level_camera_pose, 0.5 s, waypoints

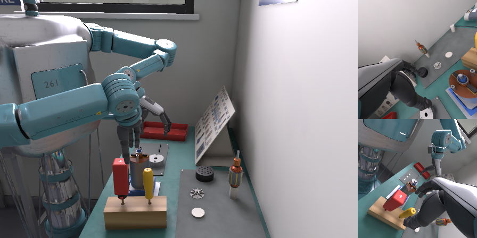R -129 352 620, 1 100 0, 6 0 100, 70, tips 15 4 124, 24 89 125, 7 89 126. L -89 406 863, -1 100 1, -100 -1 5, 74, tips 15 -3 125, 24 -92 125, 7 -91 125. Base. Camera 619, 1 38 93, 100 -1 0
R468588405501600500506500600070t500500500i500500500m500500500 L478601466499600501400499505074t500500500i500500500m500500500 B500500500

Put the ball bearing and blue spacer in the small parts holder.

R468588405501600500506500600071i500501500 L467600444499600501400499505074
